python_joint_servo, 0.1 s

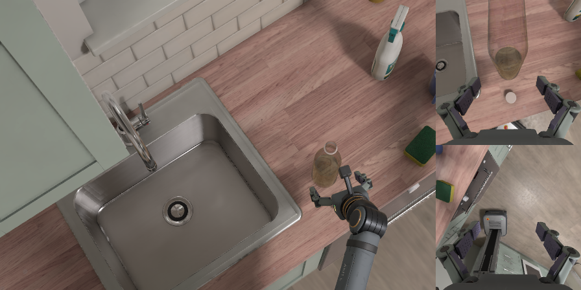R joints 56 0 59 0 -115 0, 641 -216 1206, 0 0 -100, 0 -100 0, 106. L joints -16 0 112 -27 -64 42, 468 309 1010, 53 41 -74, 61 -79 0, 106. Torso joints 943. Camera -28 311 2549, 31 19 -93, 32 -94 -8
right.servo_j([0.980, -0.001, 1.033, -0.002, -2.013, 0.000])
right.gripper.move(0.106)
left.servo_j([-0.271, -0.001, 1.961, -0.471, -1.111, 0.738])
left.gripper.move(0.106)
torso.move(0.943)

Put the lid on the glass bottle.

right.servo_j([0.982, -0.001, 1.030, -0.002, -2.011, 0.000])
left.servo_j([-0.294, -0.062, 1.962, -0.429, -1.197, 0.711])
